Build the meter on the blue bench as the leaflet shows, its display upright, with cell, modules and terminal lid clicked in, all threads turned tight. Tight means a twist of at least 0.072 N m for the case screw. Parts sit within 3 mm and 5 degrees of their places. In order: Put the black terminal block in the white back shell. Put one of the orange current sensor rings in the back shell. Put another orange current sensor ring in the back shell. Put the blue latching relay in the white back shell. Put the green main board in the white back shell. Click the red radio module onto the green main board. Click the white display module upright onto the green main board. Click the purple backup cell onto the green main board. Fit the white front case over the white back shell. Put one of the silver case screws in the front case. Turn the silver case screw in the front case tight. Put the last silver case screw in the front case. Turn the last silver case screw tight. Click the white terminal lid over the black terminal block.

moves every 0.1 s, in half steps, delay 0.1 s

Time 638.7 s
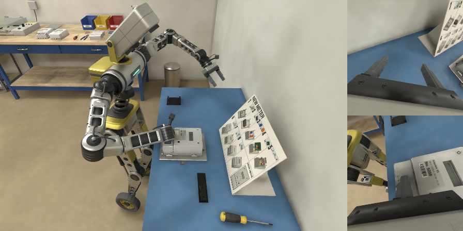C539 R493691447501572570600499499000e429638377 L571668543558565451435500424090e488620619

R500522500
R500526500
R499530498
R499536498
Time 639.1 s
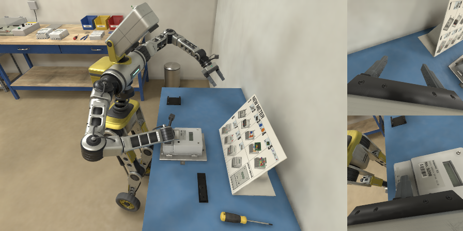C539 R493691447502571571600499499000e429639377 L571668544558565451435500424090e488620619

R502502499500500500500
R499502498497500502500
hold
hold
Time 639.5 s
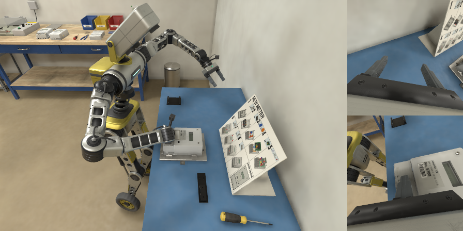C539 R493691447501571571600499499000e428639377 L571669543558565451435500424090e488620619

hold
hold
R496472498497500502540
R496440493497500502540
R499414479500500500540
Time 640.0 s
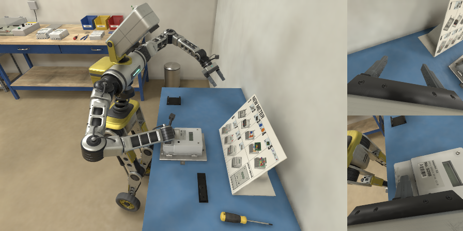C539 R493689447501572570600500499012e428638377 L571669543558565451435500424090e488620619

R499404468501500502520
R502402464
R501410467
R501432474
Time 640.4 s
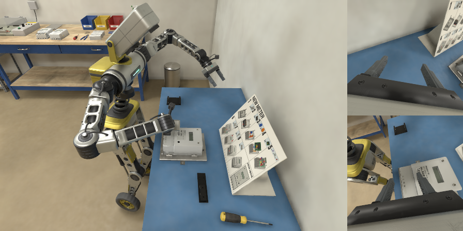C539 R493669441501572569600500499060e425632376 L571669543558565451435500424090e488620619

R500454484
R499474491
R500490496
hold
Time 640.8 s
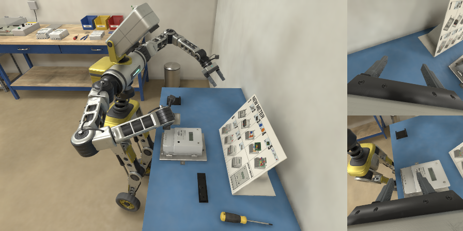C539 R493658437501572570600500499060e425630375 L571669543558565451435500424090e488620619

hold
hold
hold
hold
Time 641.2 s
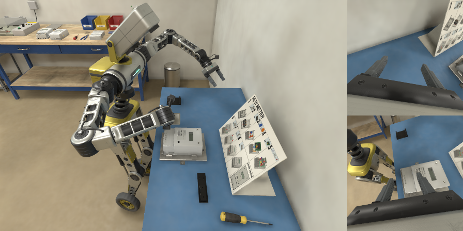C539 R493658436501572570600500499060e425630375 L571669543558565451435500424090e488620619

hold
hold
hold
hold
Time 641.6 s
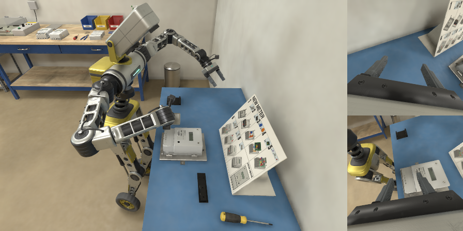C539 R493658436501572570600500499060e425630375 L571669543558565451435500424090e488620619

done
